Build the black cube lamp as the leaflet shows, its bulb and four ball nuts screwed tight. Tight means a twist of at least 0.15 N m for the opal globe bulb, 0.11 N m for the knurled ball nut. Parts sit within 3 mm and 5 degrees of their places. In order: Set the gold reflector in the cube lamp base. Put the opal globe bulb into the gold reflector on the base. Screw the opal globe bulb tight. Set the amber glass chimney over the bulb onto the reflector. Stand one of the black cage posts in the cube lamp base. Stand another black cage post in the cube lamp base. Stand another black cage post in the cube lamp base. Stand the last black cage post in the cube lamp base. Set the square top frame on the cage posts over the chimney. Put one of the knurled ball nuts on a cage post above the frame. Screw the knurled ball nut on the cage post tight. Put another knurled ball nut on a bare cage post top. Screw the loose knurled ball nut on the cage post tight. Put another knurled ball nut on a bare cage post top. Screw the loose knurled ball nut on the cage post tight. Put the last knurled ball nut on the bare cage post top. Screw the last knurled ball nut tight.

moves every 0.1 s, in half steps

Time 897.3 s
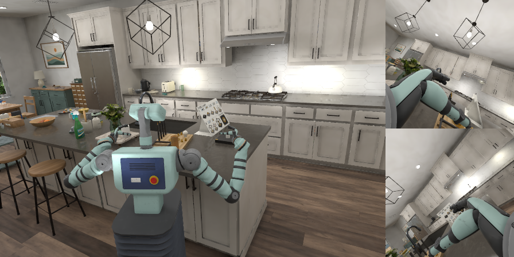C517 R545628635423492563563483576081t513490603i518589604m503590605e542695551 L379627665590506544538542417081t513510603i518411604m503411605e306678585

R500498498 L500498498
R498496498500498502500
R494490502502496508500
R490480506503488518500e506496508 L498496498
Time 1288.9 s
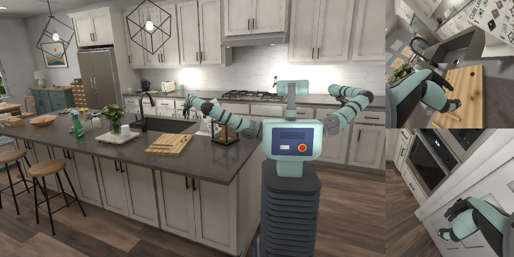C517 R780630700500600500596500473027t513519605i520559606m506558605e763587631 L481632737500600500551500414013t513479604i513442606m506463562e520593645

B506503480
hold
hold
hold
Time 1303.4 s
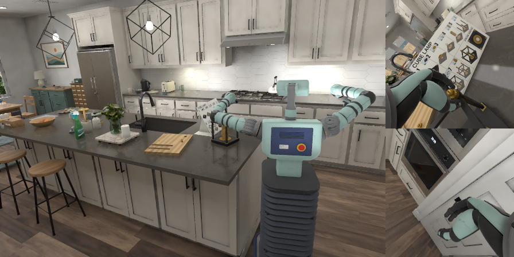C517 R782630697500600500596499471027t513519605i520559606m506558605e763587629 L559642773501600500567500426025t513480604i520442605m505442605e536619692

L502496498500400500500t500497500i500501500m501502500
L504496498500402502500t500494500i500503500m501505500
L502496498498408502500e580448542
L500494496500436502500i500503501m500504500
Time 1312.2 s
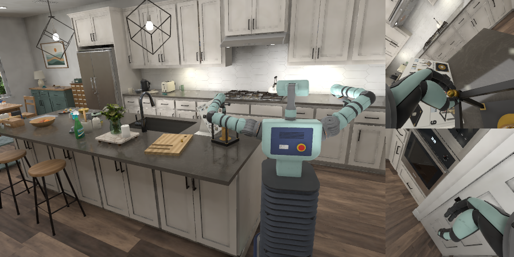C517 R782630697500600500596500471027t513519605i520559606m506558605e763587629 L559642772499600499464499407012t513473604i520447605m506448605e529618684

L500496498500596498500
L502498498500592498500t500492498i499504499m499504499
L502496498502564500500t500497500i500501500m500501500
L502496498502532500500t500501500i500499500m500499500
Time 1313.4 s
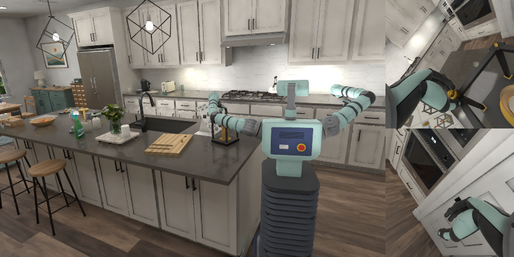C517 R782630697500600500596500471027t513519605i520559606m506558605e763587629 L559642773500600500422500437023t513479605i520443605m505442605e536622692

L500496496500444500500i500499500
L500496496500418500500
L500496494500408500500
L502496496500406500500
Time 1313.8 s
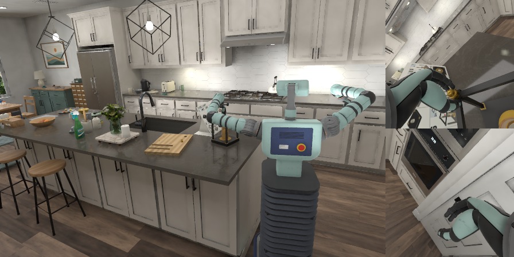C517 R782630697500600500596500471027t513519605i520559606m506558605e763587629 L559642772499600499472499404025t513479605i520442605m505442605e529619684

L502498498500406498500
L502496498502404498500
L502496498502404500500
L502496498500404500500
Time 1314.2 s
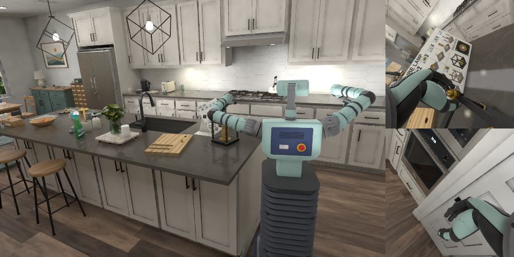C517 R782630697500600500596500471027t513519605i520559606m506558605e763587629 L559642773501600500542500409025t513479605i520442605m505442605e531615686

L500496498500404500500
L500496498500404502500t500497500i500502500m500503500
L502496498498406502500t500494500i500504500m500505500
L502496498498410502500m500505500
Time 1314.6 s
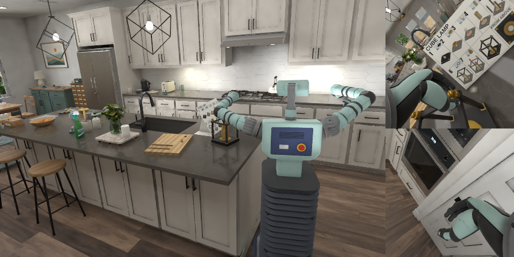C517 R782630697500600500596499471027t513519605i520559606m506558605e763587629 L559642773501600500591499459018t513476605i520444605m505446605e543613697

L502496498500438502500i500504500
L502496496500472502500t500497499i500501500e529482513
L500496494500500500500t501493498i500502500m500503499
L498496496500522500500t501492497i499502499m500504498
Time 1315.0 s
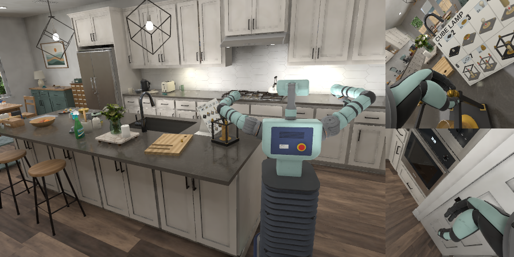C517 R782630697500600500596500471027t513519605i520559606m506558605e764587629 L559642773500600501597500475014t513473604i520446605m506447605e549609700

L498498496498554500500t501493498i499503499
L500498496498582498500t500493498i499505499m500505498
L498498496500594498500t500493498
L498496496500596500500t499491498
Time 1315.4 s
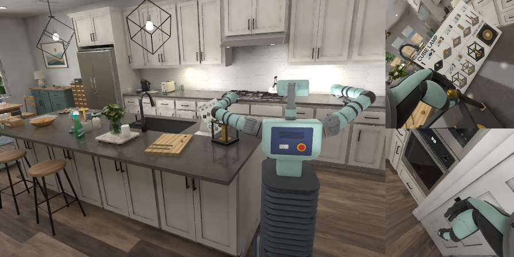C517 R782630697500600500596500471027t513519605i520559606m506558605e763587629 L559642772500600499565500424013t514473604i520446605m506448605e538613693

L498496498500598500500t499490497i500506498m499506498
L500498498500598498500
L500498498500598498500i499505498
L498496498500598498500m500505498
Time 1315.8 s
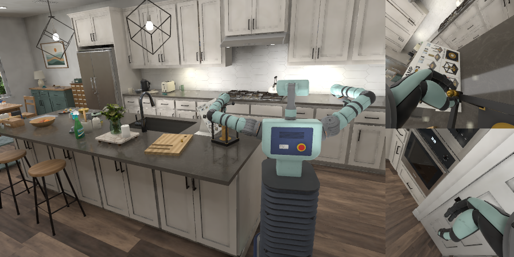C517 R782630697500600500596500471027t513519605i520559606m506558605e763587629 L559642772499600499498499400012t513472604i520447605m505448605e529615684

L498496498500596498500
L500496498500596498500
L500496500500596498500
L500496498500590498500t500493498i500504499m500504499
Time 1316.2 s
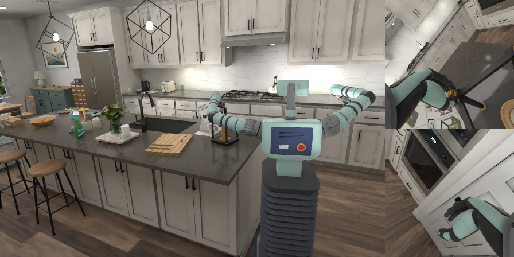C517 R782630697500600500596499471027t513519605i520559606m506558605e763587629 L558642773499600500432499426012t513472604i520447605m505448605e531620687

L502496496500564498500t500497500i500501500m500501500
L504496496500530498500t500501500i500499500m500499500
L502496496500500500500t500501500i500499500
L500496496500476500500t500502500i500498500m500498500
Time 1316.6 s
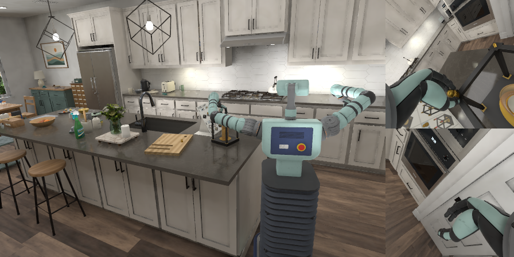C517 R782630697500600500596500471027t513519605i520559606m506558605e764587629 L559642773500600500421500439015t513474604i520446605m505447605e536621692

L500496496500446500500t500502500i500497500m500497500
L500498496500418500500t500503500i500497500m500496500
L500498496500406500500t500503500
L502496496500404500500
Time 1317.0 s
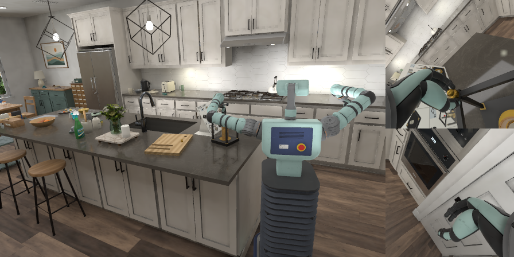C517 R782630697500600500596500471027t513519605i520559606m506558605e763587629 L559642772500600499471499404022t513477604i520443605m505443605e529618684

L504496498502404500500t500502500
L502496498502404500500m501499500
L500496498500404500500i500499500
L502496498500404500500
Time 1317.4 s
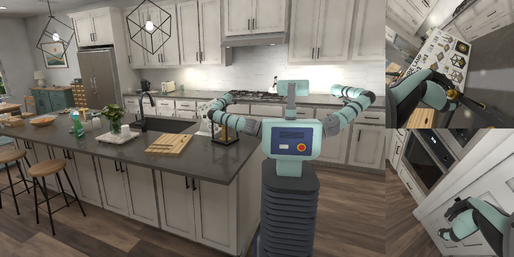C517 R782630697500600500596500471027t513519605i520559606m506558605e763587629 L559642772501600500542499409024t513479604i520442605m505442605e531614686

L502496498500404500500t500501500
L500496498500404502500t500497500i500502500m500503500
L500496498500404502500t500495500i500504500m500505500
L502496498500410502500m500505500
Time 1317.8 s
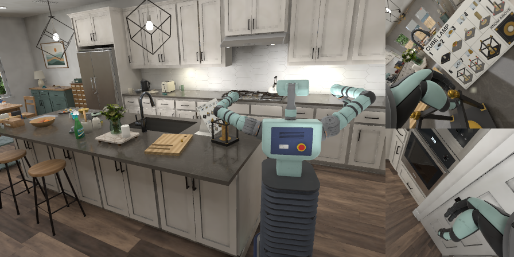C517 R782630697500600500596499471027t513519605i520559606m506558605e763587629 L559642773501600501591500459018t513476604i520444605m506445605e542612696

L502496498498438502500i500504500m500504500
L500496496498470502500i499500500m500501499
L500496496500498500500t500494498i499502499m500503498
L500496496500522500500t500492497m500504498
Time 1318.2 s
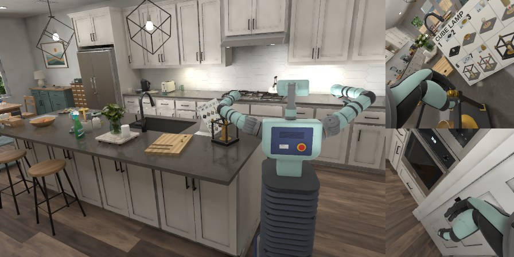C517 R782630697500600500596500471027t513519605i520559606m506558605e764587629 L559642773500600500597500475014t513473604i519446605m506446605e549609700

L498498496498556500500t500496499i500501500m500502500
L498498496498582500500t500496499i500501500m500503499
L498496496500594498500t500495499i500502500
L498496496500598498500t499494498i500503499m499504498
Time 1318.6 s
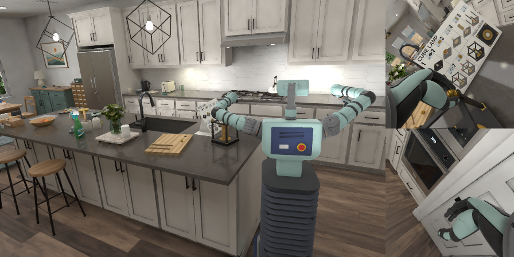C517 R782630697500600500596500471027t513519605i520559606m506558605e764587629 L559642773500600499565499424014t514473604i520446605m506447605e538614693

L498498496500598500500t499492498i500504499m499505498e450506454
L500496498502596498500t499491497
L500496498500598498500
L498496498500598498500t499491497i499504499m500506498
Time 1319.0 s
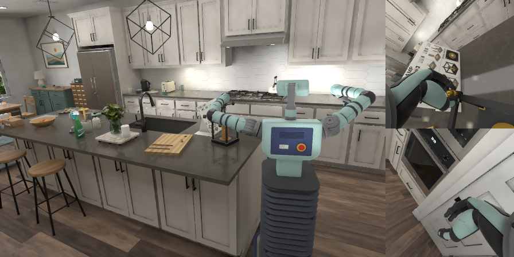C517 R782630697500600500596500471027t513519605i520559606m506558605e763587629 L559642772499600499498499400012t514472604i520447605m505447605e529615684

L498496498500596498500
L498496498500596498500
L500496500500596498500
L502496498500592498500t499493498i500503499m500504499
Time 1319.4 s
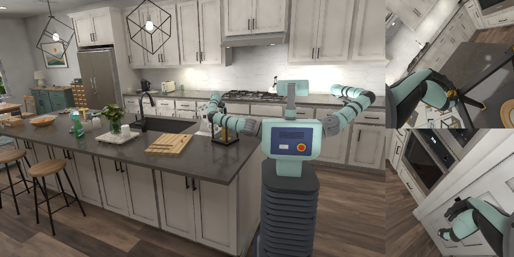C517 R782630697500600500596500471027t513519605i520559606m506558605e763587629 L559642773499600500432499426012t514472604i520447605m505447605e531620687

L502496498502564498500t500497500i500501500m500501500
L502496498500532498500t500501500i500499500m500499500
L502496496500512500500i500498500m500498500
Lt500501500i500498500m500498500
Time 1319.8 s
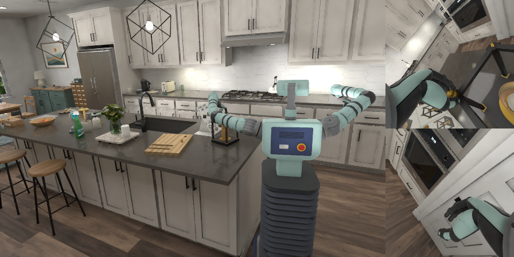C517 R782630697500600500596500471027t513519605i520559606m506558605e764587629 L559642773500600500417500444016t514474604i520446605m505446605e537621693

Lt500502500i500497500m500497500
Li500498500
Lt500502500
Lt499503500i500499500m500499500
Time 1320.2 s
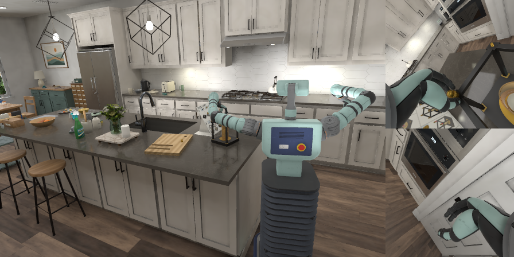C517 R782630697500600500596500471027t513519605i520559606m506558605e763587629 L559642773500600500417500444020t514476604i520444605m505443605e537621693

L500496496500494500500m500499500
L500496496500482500500i500499500
L500496496500458500500t499502500
L500498496500428500500
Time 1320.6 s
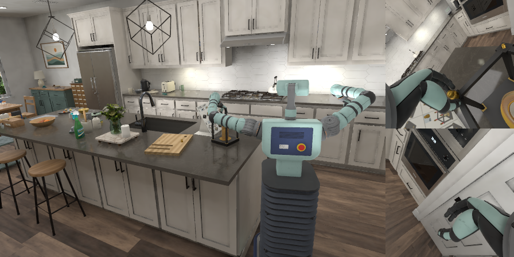C517 R782630697500600500596500471027t513519605i520559606m506558605e764587629 L559642773500600500433500426023t513479604i520443605m505442605e533621690

L500498496500408500500i500499500
L500496496500402500500
L502496498500402500500
L502496498502402498500
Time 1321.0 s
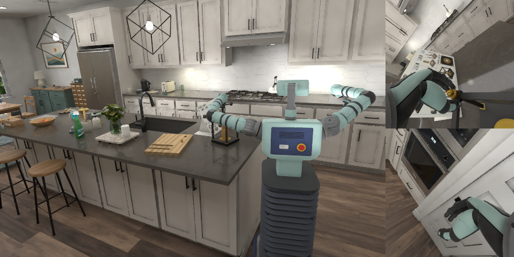C517 R782630697500600500596500471027t513519605i520559606m506558605e763587629 L559642772500600499500499400025t513479604i520442605m505442605e528616684

L502496498502402498500
L502496498500402500500
L502496498500400502500
L500496498500400502500
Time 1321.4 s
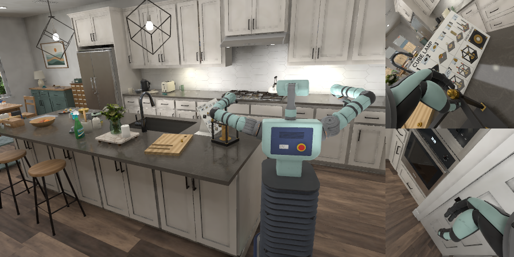C517 R782630697500600500596499471027t513519605i520559606m506558605e763587629 L559642773501600500568500427025t513479604i520442605m505442605e535613690

L502496498500400502500t500496500i500503500m501505500
L502496498498402502500
L502494498498422502500t500496500i500503500m500505500
L502494496500454502500t500496500i500503500
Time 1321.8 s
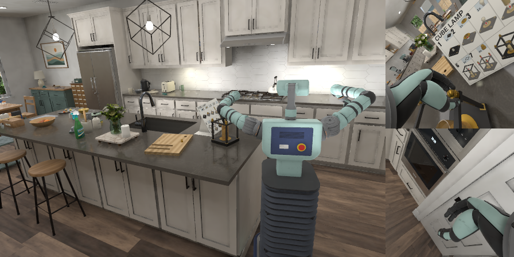C517 R782630697500600500596500471027t513519605i520559606m506558605e763587629 L559642773500600500598500481017t513476604i520445605m505447605e549609700

Li500503500m500501500e520484509
L498496496500510500500t500499499i500499500m500502499
L498496496500540500500t500496498i500500499m500504498
L498498496500570500500t500494498i500501499
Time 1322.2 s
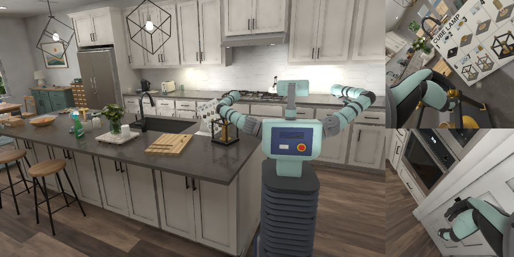C517 R782630697500600500596500471027t513519605i520559606m506558605e764587629 L559642773500600500594500465015t513474603i520446604m505448605e548608699

L498498496500588500500
L498496496500596500500t500494499i499503500m500503499
L498496498500598498500t500493499m500504499
L500496498500598498500t500492498i499505499
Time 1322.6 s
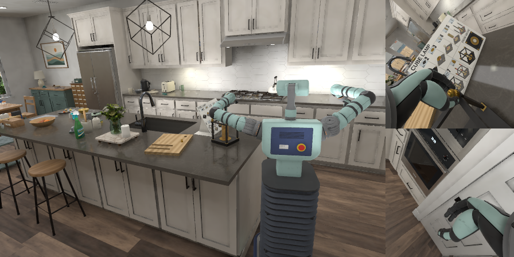C517 R782630697500600500596500471027t513519605i520559606m506558605e763587629 L559642772500600500547500412013t513472604i519446605m505449605e534612689

L500496498500598498500
L500498498500596498500t500491497i500506498m500506498
L500498498500596498500
L500496498500596498500
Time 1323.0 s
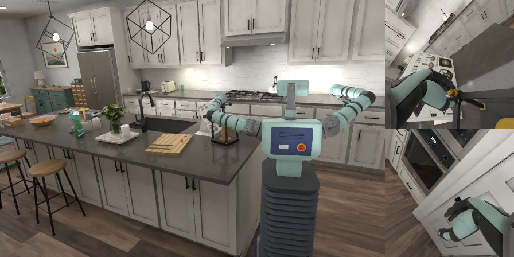C517 R782630697500600500596500471027t513519605i520559606m506558605e763587629 L559642772500600499477499403012t513472604i520446605m506449605e528615683

L500496498500596498500
L500496498500596500500
L502496498502578500500t500495499i499503500m500503499
L502496496502546500500t500499500i500499500m500499500
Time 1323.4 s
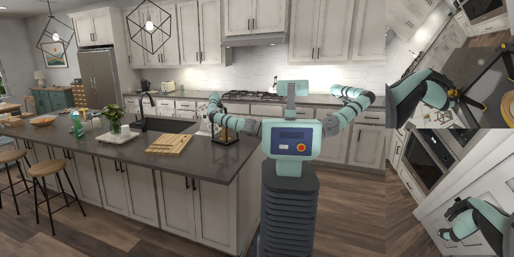C517 R782630697500600500596499471027t513519605i520559606m506558605e763587629 L559642773500600500424501435013t513473604i520446605m506449605e533620689

L502496496500514500500t500501500
L500496496500490500500t500501500i500498500m500498500
L500496496500462502500t500502500i500498500m500497500
L500498496500430502500t500502500i500497500m500497500
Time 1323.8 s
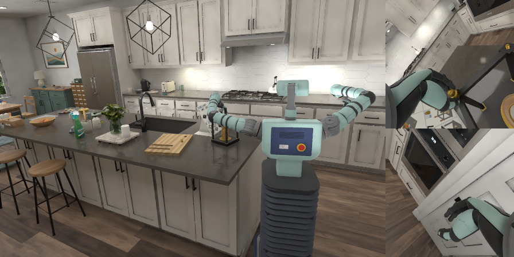C517 R782630697500600500596500471027t513519605i520559606m506558605e763587629 L559642773499600500437499423017t513475604i520444605m506446605e532619688

L500498496500410500500t500502500i500499500
L502496496500404498500i500501500
L502496496500404500500t500502500i500501500m500497500
L502496498502404500500t500502500i500499500
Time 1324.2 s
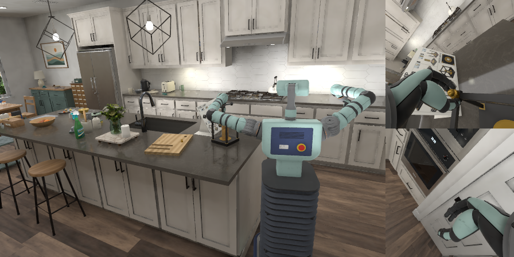C517 R782630697500600500596500471027t513519605i520559606m506558605e763587629 L559642772500600499503499400021t513477604i520444605m506443605e528614683

L502496500502404500500t500502500
L502496498500404500500t500502500
L502496498500404500500
L500496498500404502500
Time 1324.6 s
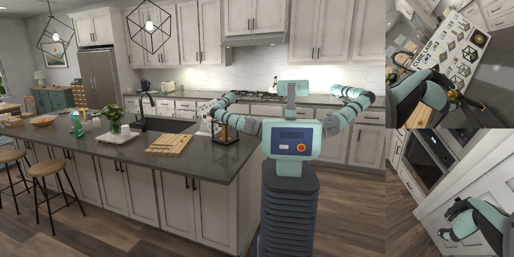C517 R782630697500600500596499471027t513519605i520559606m506558605e763587629 L559642773501600500569499428024t513479604i520442605m506442605e535612690

L500496498498404502500t500496501i500503501m500505500
L502496498498402502500
L502496496500422502500t500495500i500504500m500505500
L502494496500456502500e545480524
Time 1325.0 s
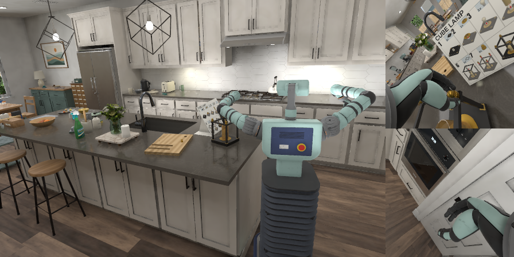C517 R782630697500600500596500471027t513519605i520559606m506558605e763587629 L559642773500600500598500482017t513475605i520446605m506447606e549609700

L500496496500486502500t500492498i499504499m499504499
L498496496500510502500t501489497i499505499m499506498e500494498
L498498496498538500500t500494498i500503499m500504498
L500498496498570498500t500494498i500503499m500504498
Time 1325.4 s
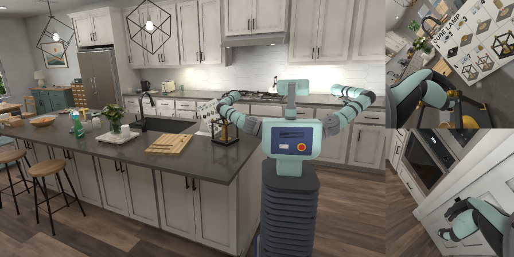C517 R782630697500600500596500471027t513519605i520559606m506558605e764587629 L559642773500600500594500465013t513473604i520448605m505447605e548607699

L498498496500590498500t500494498m500505498
L498496496500596500500t500492498i499504499
L498496496500598500500t500490497m500506498
L498496498500598498500i499505499
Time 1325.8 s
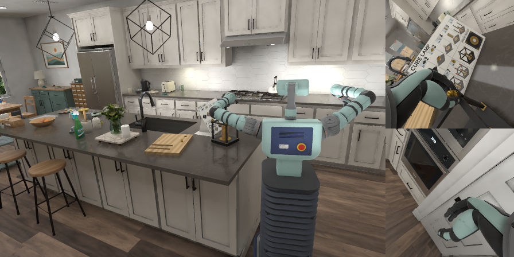C517 R782630697500600500596500471027t513519605i520559606m506558605e764587629 L559642772499600499547500412012t514473604i520448605m505448605e534611689

L500496498500596498500t499490497
L500496498502596498500
L500496498500598498500t499491497
L498496498500596498500t499492498i499504499m500505498
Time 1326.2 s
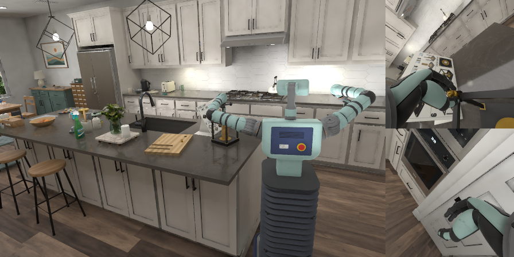C517 R782630697500600500596500471027t513519605i520559606m506558605e763587629 L559642772499600499477499403012t513473604i520448605m505448605e528613683

L498496498500596498500t499493498i499503499
L500496498500596498500m500504498
L502496498500578498500t499496499i500501499m500502499
L502496498500546498500t500499500i501500500m500500501
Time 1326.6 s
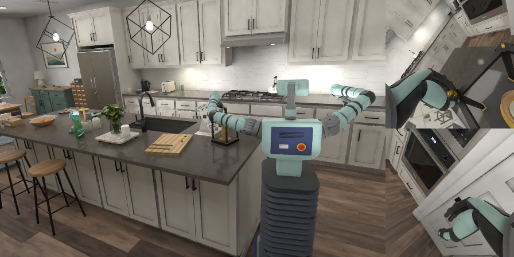C517 R782630697500600500596499471027t513519605i520559606m506558605e763587629 L559642773500600500424500435013t513474604i520448605m505448605e533618689

L502496496500520500500t500501500i500499500m500499500
L500496496500508500500t500501500i500498500m500498500
L500496496500502500500t500502499i500498500m500498499
Lt500503500i500497500m500497500
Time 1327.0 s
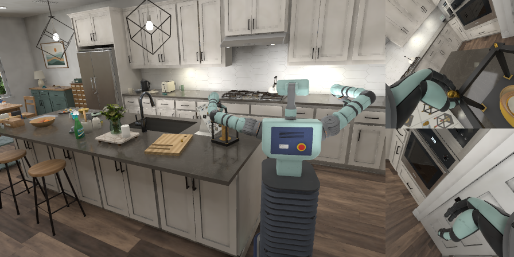C517 R782630697500600500596500471027t513519605i520559606m506558605e763587629 L559642773500600500421500439017t514476604i520446605m505445605e535619691

Lt500504500i500497500m500497500
Lt500503500i500497500m500497500
L500498498500494500500
L500498496500482500500t499501500
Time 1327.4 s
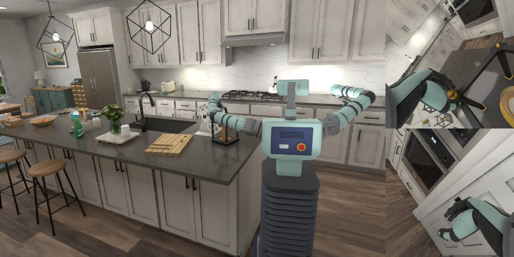C517 R782630697500600500596500471027t513519605i520559606m506558605e763587629 L559642773500600500423500436024t513479604i520443605m505442605e535619691

L500496496500460500500
L500496496500432500500
L500496496500414500500
L502496496502408500500
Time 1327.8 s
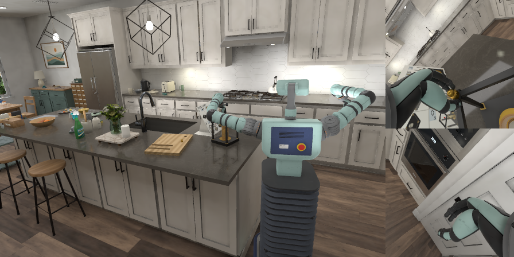C517 R782630697500600500596500471027t513519605i520559606m506558605e763587629 L559642772500600499466499406025t513479604i520442605m505442605e529615684

L504496498502406500500
L502496498500406500500
L502496498500406500500
L500496498500406500500
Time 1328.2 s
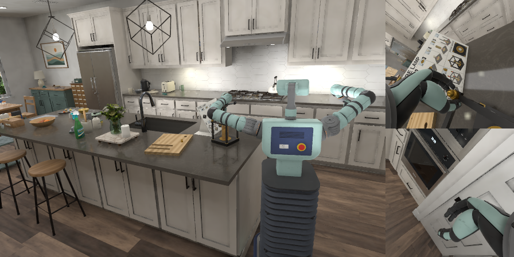C517 R782630697500600500596500471027t513519605i520559606m506558605e763587629 L559642772500600499536499407025t513479604i520442605m505442605e530612685

L500496498500406500500
L500496498500406502500
L502496498500406502500t500495500i500504500m500505500
L502496498500408502500
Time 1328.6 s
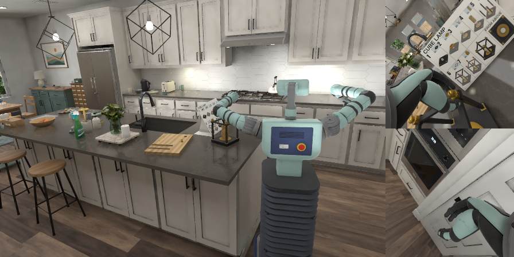C517 R782630697500600500596499471027t513519605i520559606m506558605e763587629 L559642773501600500588499453021t513477604i520444605m505444605e541610695

L502496498500424502500i500504500m500505500
L502496496498456502500t500499500i500501500m500501500
Lt501495499i499502500m500503499
L498496496500510500500t501491498i499504499m500505498
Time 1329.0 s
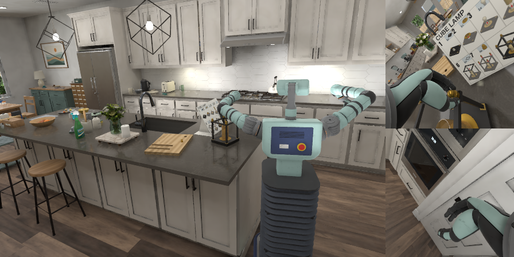C517 R782630697500600500596500471027t513519605i520559606m506558605e764587629 L559642773500600500598500478015t513474604i520447605m506446605e550608700

L498498496500540500500t501495498i499502499m500503498
L500498496500570500500t500494498i500503499m500504498
L500496496500590500500t499494498
L498496496500596498500t499492498i500504499m499505499
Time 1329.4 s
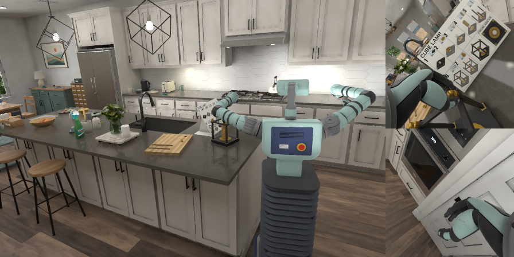C517 R782630697500600500596500471027t513519605i520559606m506558605e764587629 L559642773500600500572500430013t514473604i520448605m506447605e539611694

L498496498500596498500t499491498i499504499
L498496498500598500500t499490497i499505499m500506498
L500496498500598500500
L500496498500596498500e479506475
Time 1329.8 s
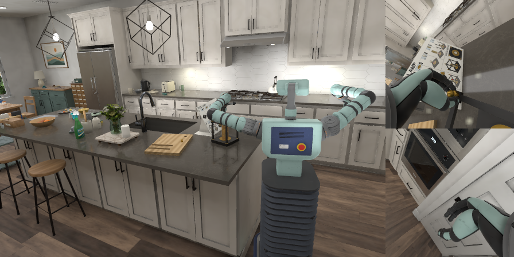C517 R782630697500600500596500471027t513519605i520559606m506558605e763587629 L559642772499600499507499400012t513473604i520448605m506447605e530613685

L498498498500596498500
L498496498500596498500
L500496498500598498500
L500496498500598496500
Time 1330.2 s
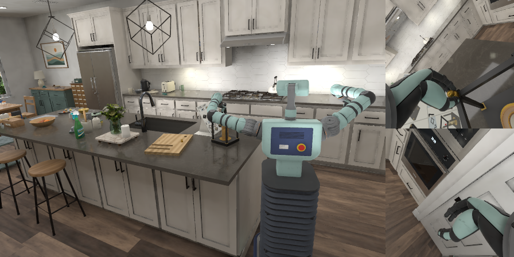C517 R782630697500600500596500471027t513519605i520559606m506558605e763587629 L559642773499600500439499421012t513473604i520448605m506447605e530617685

L500496498500578498500t500495499i500502499m500503499
L502496498500546498500t499500500i500501500m500500501
L502496496500520500500t499501500i500499500m500499500
L502496496500506500500t499501500i500498500m500498500
